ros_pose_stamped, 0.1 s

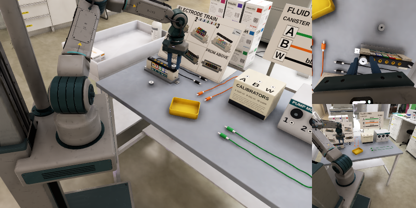R 498 325 86, 0 0 -100, -74 68 0, 34. Base. Camera 162 -617 637, 21 75 -62, 97 -23 4
pose: {position: {x: 0.4981, y: 0.3246, z: 0.0863}, orientation: {x: -0.403, y: 0.915, z: -0.001, w: 0.000}}
gripper: {position: 0.0337}
base: {forward: 0.0000, left: 0.0000, turn_left: 0.000}

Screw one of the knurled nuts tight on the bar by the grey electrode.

pose: {position: {x: 0.4971, y: 0.3241, z: 0.0861}, orientation: {x: -0.609, y: 0.793, z: 0.002, w: -0.003}}
base: {forward: 0.0001, left: 0.0000, turn_left: -0.001}
